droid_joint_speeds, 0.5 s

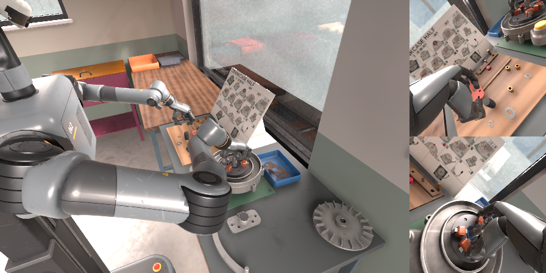R joints 68 38 -88 101 32 -64 85, 585 21 103, 0 -2 -100, 99 17 0, 82, tips 17 3 123, 29 103 124, 6 101 124, -14 43 57. L joints -15 70 -5 121 53 -48 16, 484 379 102, -1 0 -100, -97 25 1, 12, tips 17 -26 108, 26 -66 109, 6 -44 75, -13 -40 67. Torso joints 762. Base. Camera 286 -576 702, 24 78 -58, 93 -35 -8

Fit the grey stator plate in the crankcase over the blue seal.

[-0.01, 0.00, 0.00, 0.01, -0.01, -0.01, 0.01, 0.30, 0.001, 0.008, 0.000, 0.000, -0.003, 0.000, 0.000, -0.003, 0.001, 0.000, 0.000, 0.000, -0.01, 0.00, 0.01, 0.01, 0.00, 0.00, 0.00, 0.87, 0.000, 0.000, 0.000, 0.000, 0.000, 0.000, 0.000, 0.000, 0.000, 0.000, 0.000, 0.000, 0.000, 0.000, 0.000, 0.000]
